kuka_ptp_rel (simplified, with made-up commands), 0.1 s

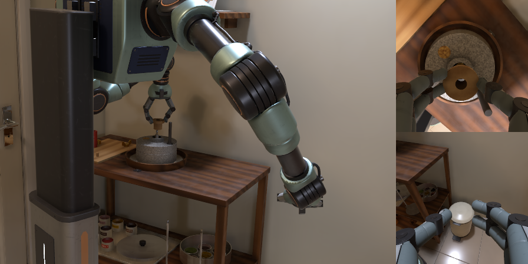R joints -50 65 95 1 30 126, 355 -411 988, 72 51 -47, 61 -79 7, 27, tips 0 -22 145, 12 21 147, -12 21 146. L joints 13 16 103 7 -111 151, 485 350 1037, 9 16 -98, 87 -49 0, 39, tips 0 28 145, 12 -27 147, -12 -29 147. Torso joints 904. Base. Camera -702 -1104 1490, 67 70 -26, 73 -68 5

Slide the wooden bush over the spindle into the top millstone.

R: PTP_REL {A1 -0.02, A2 0.02, A3 0.03, A4 0.06, A5 -0.02, A6 -0.05}
R: GRIP(26.9)
L: PTP_REL {A1 -0.11, A2 0.33, A3 -0.03, A4 0.35, A5 0.15, A6 0.09}
L: GRIP(24.2)
